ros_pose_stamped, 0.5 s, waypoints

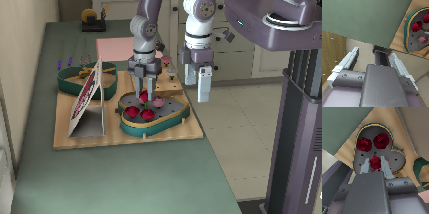R 426 25 115, -1 -1 -100, 86 -51 -1, 31. L 317 251 240, -1 0 -100, 10 -100 0, 94. Base. Camera 586 1281 769, -14 -86 -48, -99 16 1
right_pose: {position: {x: 0.4259, y: 0.0247, z: 0.1145}, orientation: {x: -0.868, y: -0.497, z: 0.006, w: 0.000}}
right_gripper: {position: 0.0309}
left_pose: {position: {x: 0.3174, y: 0.2512, z: 0.2402}, orientation: {x: 0.999, y: 0.049, z: -0.006, w: 0.001}}
left_gripper: {position: 0.0940}
base: {forward: 0.0000, left: 0.0000, turn_left: 0.000}

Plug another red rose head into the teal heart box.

right_pose: {position: {x: 0.4254, y: 0.0234, z: 0.0775}, orientation: {x: -0.868, y: -0.497, z: 0.002, w: 0.000}}
right_gripper: {position: 0.0255}
left_pose: {position: {x: 0.3173, y: 0.2512, z: 0.2402}, orientation: {x: 0.999, y: 0.049, z: -0.006, w: 0.001}}
base: {forward: 0.0001, left: 0.0000, turn_left: 0.000}
